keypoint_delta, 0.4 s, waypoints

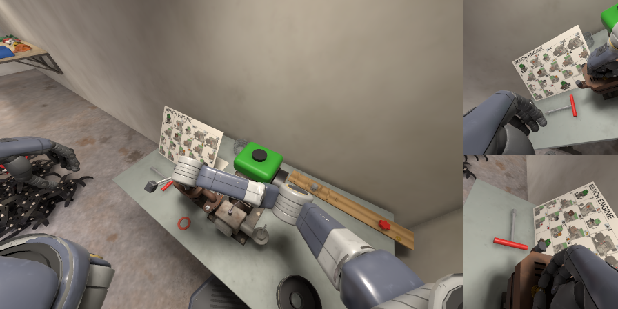R -183 536 336, 0 100 0, -47 0 88, 0, tips 18 36 105, 19 57 108, 6 43 67, -10 40 60, -21 39 54. L -410 309 218, 1 100 0, -25 0 -97, 35, tips 15 -22 124, 21 -72 126, 4 -72 125, -13 -73 121, -28 -74 110. Base. Head 5 47. Camera 721, 0 73 68, 100 0 0

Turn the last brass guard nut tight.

R500500499496500495503500507t500497500i500503500m500500503r500500503l500500501 L500500500500500500500500500t500500501i500500500m500500500r500500500l499501500 B500500500
